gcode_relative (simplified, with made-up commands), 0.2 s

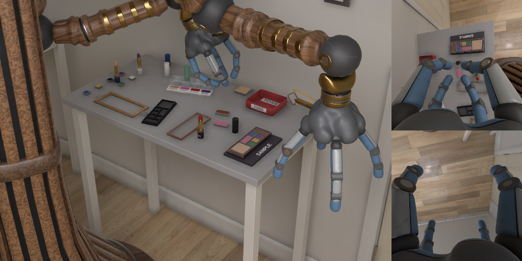R 494 -579 236, 3 0 -100, 88 -48 2, 195, tips 0 -110 179, 109 0 179, 0 109 179, -109 0 179. L 534 -20 203, 37 -28 -88, -43 -90 10, 36, tips 0 28 179, 28 0 179, 0 -28 179, -28 1 178. Camera -215 -1402 1017, 36 76 -54, 90 -44 -2

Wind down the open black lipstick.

T1 G91 G1 X-0.1 Y0.0 Z0.0
T2 G91 G1 X-17.7 Y0.8 Z-12.1 A-0.2 B0.8 C0.5 S35.8
